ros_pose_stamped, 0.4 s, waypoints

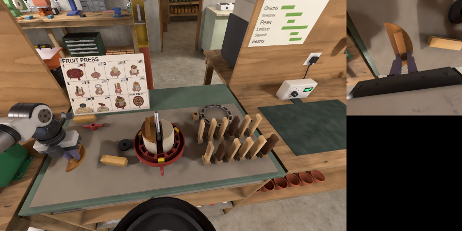R 565 321 972, 1 1 -100, 7 -100 -1, 15. Base. Camera 250 -11 1469, 69 -10 -72, -14 -99 0
pose: {position: {x: 0.5652, y: 0.3214, z: 0.9718}, orientation: {x: -0.999, y: -0.037, z: -0.003, w: 0.004}}
gripper: {position: 0.0150}
base: {forward: 0.0000, left: 0.0000, turn_left: 0.000}

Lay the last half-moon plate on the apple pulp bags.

pose: {position: {x: 0.5720, y: 0.2027, z: 1.0848}, orientation: {x: -1.000, y: -0.024, z: -0.004, w: 0.002}}
gripper: {position: 0.0070}
base: {forward: 0.0001, left: 0.0000, turn_left: 0.000}
